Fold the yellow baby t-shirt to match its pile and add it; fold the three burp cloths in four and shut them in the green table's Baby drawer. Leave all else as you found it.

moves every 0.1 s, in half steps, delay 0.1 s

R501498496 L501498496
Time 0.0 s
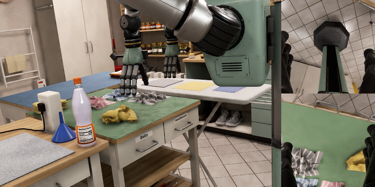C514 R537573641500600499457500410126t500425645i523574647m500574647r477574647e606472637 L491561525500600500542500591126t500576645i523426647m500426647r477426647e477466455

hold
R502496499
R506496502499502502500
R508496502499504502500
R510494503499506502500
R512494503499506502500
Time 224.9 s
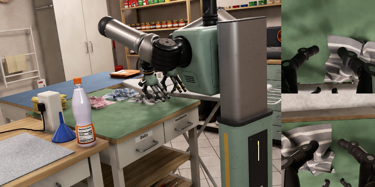C514 R531611702486599494574507433033t500474645i523603629m500525646r477603629e609507693 L503611670504599515425493565032t500526644i523397629m500476646r477397629e463505604

hold
hold
R501504498 L501502498
R502508499 L501508498
R505514497 L502512499
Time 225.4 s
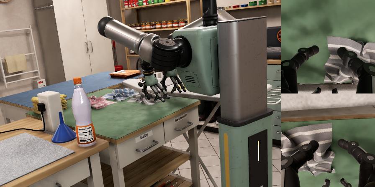C514 R530612702486599494574507433033t500474645i523603629m500525646r477603629e608507694 L503612670504599515425493565032t500526644i523397629m500476646r477397629e463506604

R507516498 L503514497
R506516500e500526508 L503516497
R504514499e504528509 L503514497
R504512499 L502510499
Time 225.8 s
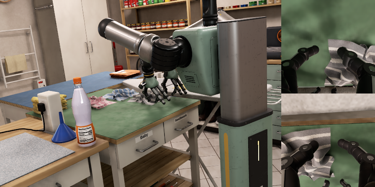C514 R531615702486599494574507433033t500474645i523603629m500525646r477603629e609510695 L503615669504599515425493565032t500526644i523397629m500476646r477397629e463508605

R502508499 L502506499
hold
hold
hold
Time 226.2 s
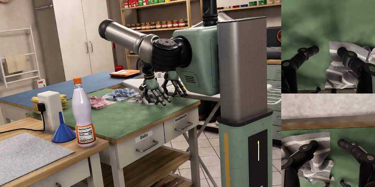C514 R532617702486599494574507433033t500474645i523603629m500525646r477603629e610512695 L504617670504599515425493565032t500526644i523397629m500476646r477397629e463509606

L501500498
R501502498 L501502498
R501504498 L501504498
R501504496 L500504500
R499502496
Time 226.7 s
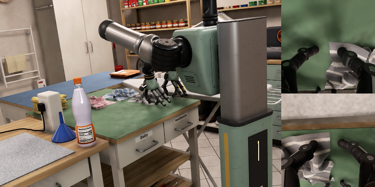C514 R532618702486599494574507433033t500474645i523603629m500525646r477603629e609513696 L504617670504599515425493565032t500526644i523397629m500476646r477397629e463509606

R499504498 L501504498
Lm500499501
hold
Rm500500501
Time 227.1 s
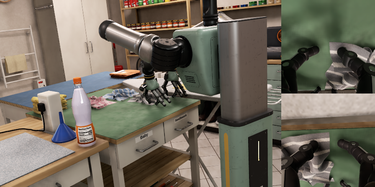C514 R532618702486599494574507433033t500474645i523603629m500524646r477603629e609513696 L504618670504599515425493566031t500526644i523397629m500477646r477397629e463509606

L498502499500500500500
Lm500498502
Lm500498502
Rm500501502 Lm500498502
Rt500504500m500498501 Lt500498501m500502501
Rt500505500m500496501 Lt500496500m500505500
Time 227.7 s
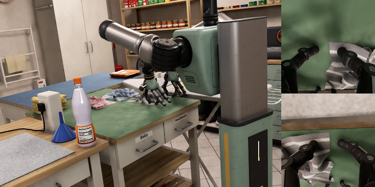C514 R532618702486599494574506433032t500474645i523603629m500524646r477603629e609513696 L504617670504599515425493566032t500526645i523397629m500476647r477397629e463509606

Rt500505500m500495500
Rt500505500m500495500 Lt500495500m500505500
Rt500505500m500495500 Lt500495500m500505500
Rt500505500m500495500 Lm500505500
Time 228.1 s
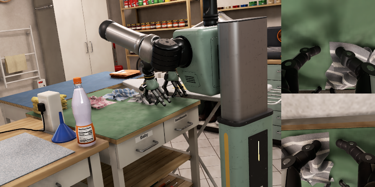C514 R532618702486599494574506433024t500479645i523603629m500521646r477603629e609513696 L504617670504599515425494566024t500522645i523397629m500480646r477397629e463510606

Rt500505500 Lt500495500m500505500
Rt500505500m500496500 Lt500495500m500504500
Rt500505500m500496501 Lm500504500
Rt500505500 Lt500496500m500504500
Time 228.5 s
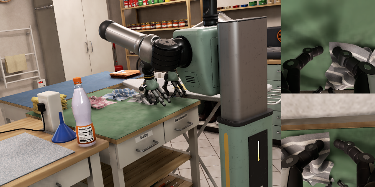C514 R532619702486599494574506433015t500485645i523603629m500517646r477603629e609513696 L504618670504599515425493566014t500516645i523397629m500484646r477397629e463510606

Rt500505500m500496501 Lt500496500m500504500
Rt500505500m500495500 Lt500496500m500504500
Rt500505500m500495500 Lt500496500
Rt500505500m500495500 Lt500496500m500503501
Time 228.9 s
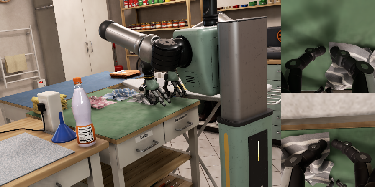C514 R532619702486599494574506433004t500491645i523603629m500512646r477603629e609513696 L504618670504599515425493566005t500512645i523397629m500489646r477397629e463510606

Rt500505500m500496500 L501500498t500496500m500503501
Rt500505500m500496500 Lt500496500m500503501
R501502498t500505500m500496500 Lt500496500m500504500
Rm500495500 L500502500t500496500m500505500
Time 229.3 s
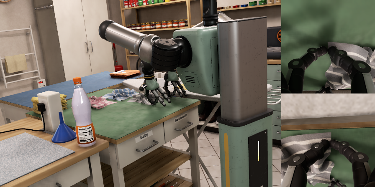C514 R532618702486599494574507433000t500495646i523603629m500509647r477603629e609513696 L504618670504599515425493566000t500508645i523397629m500492647r477397629e463510606

R501504498 L498504499t500495500m500505500
Rm500494499 Lt500495500m500505500
Rm500493499 L498504499t500495500m500506500
Lt500495499m500507499
Rm500492499 Lt500495498m500506498
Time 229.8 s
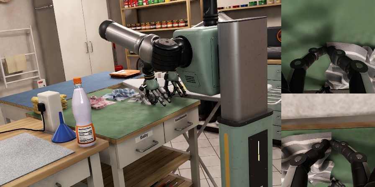C514 R532618702485599494574507433000t500495646i523603629m500508648r477603629e609513696 L504617670504599515425493566000t500507646i523397629m500493648r477397629e463509606

R500504500 L498504499t500490495i500502502m500513494r500503503
Rt500508497i500499501m500491496r500499501 Lt500486493i500505505m500518491r500506505
R500504500t500512494i500495504m500485492r500496503 Lt500486493i500508507m500520490r500506505
Rt500515492i500494505m500480489r500493506 Li500507506r500506505
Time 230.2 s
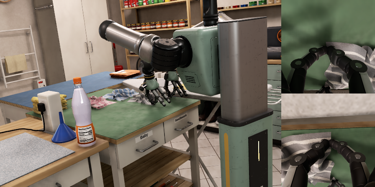C514 R532618702486599494574507433000t500495647i523602629m500507648r477602629e609513696 L504617670504599515425493566000t500505646i523400632m500493648r477401632e463510606

R501502498t500514493i500494505m500480490 Li500506505r500506505
Ri500494505r500494505 Li500506505r500506505
R501502498i500494505r500494505 Lr500507505
Ri500493505r500493505 Li500504503
